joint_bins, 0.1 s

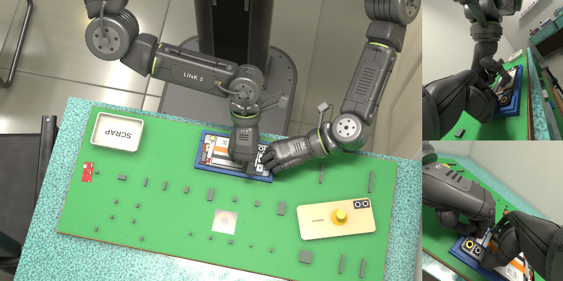R joints 43 -1 -91 82 6 -76 94, 413 154 35, 0 14 -99, 100 3 1, 22, tips 13 15 91, 13 63 92, 5 37 62, -8 34 55, -18 33 50. L joints -7 34 -11 91 103 -53 -83, 407 181 34, 17 -49 -86, -44 74 -51, 0, tips 17 -37 67, 14 -43 105, 5 -36 63, -8 -34 55, -19 -33 50. Torso joints 899. Base. Camera 871 204 1462, -32 -10 -94, -22 98 -3

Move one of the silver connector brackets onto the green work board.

127 127 128 125 128 129 128 69 128 128 128 128 128 128 128 128 128 128 128 128 128 128 128 128 128 128 128 128 128 128 0 128 128 128 128 128 128 128 128 128 128 128 128 128 128 128 128 128 128 128
